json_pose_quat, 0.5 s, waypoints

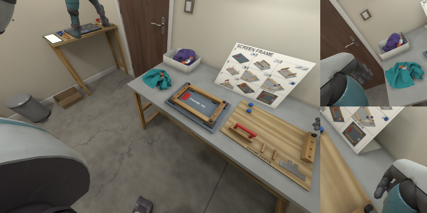R 796 -580 57, 0 0 -100, 97 22 0, 14, tips 24 34 133, 26 83 135, 9 54 93. L 541 517 445, 0 0 -100, -100 0 0, 119, tips 21 13 152, 30 -130 154, 6 -130 154. Base. Camera 197 35 601, 55 29 -78, 46 -89 0
{"right": {"position": [0.796, -0.580, 0.057], "rotation": [0.002, -0.623, -0.782, 0.000], "gripper": 0.014, "thumb": [0.024, 0.034, 0.133], "index": [0.026, 0.083, 0.135], "middle": [0.009, 0.054, 0.093]}, "left": {"position": [0.541, 0.517, 0.445], "rotation": [0.000, -0.707, 0.707, -0.001], "gripper": 0.119, "thumb": [0.021, 0.013, 0.152], "index": [0.030, -0.130, 0.154], "middle": [0.006, -0.130, 0.154]}, "base": [0.000, 0.000, 0.000]}

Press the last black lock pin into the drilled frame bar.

{"right": {"position": [0.796, -0.579, 0.036], "rotation": [-0.002, -0.626, -0.780, 0.002], "gripper": 0.013, "thumb": [0.024, 0.036, 0.133], "index": [0.026, 0.081, 0.135], "middle": [0.009, 0.054, 0.092]}, "left": {"rotation": [0.000, -0.707, 0.707, 0.000]}}
